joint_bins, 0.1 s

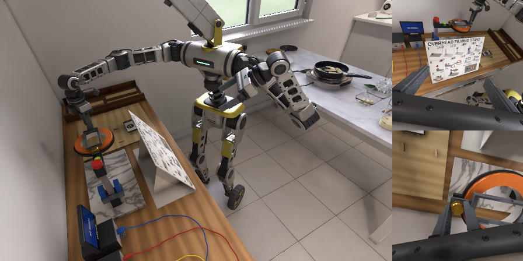R joints 92 34 -88 47 -91 93 -165, 593 -322 267, 0 0 -100, 2 100 0, 25. L joints 23 61 25 131 -67 92 -2, 328 237 446, 40 -70 -59, -84 -54 8, 110. Torso joints 475. Base. Camera 905 577 849, -60 -49 -64, -60 80 -5

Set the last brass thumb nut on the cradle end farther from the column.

127 128 128 128 128 128 135 34 128 128 128 128 128 128 128 255 128 128 128 128
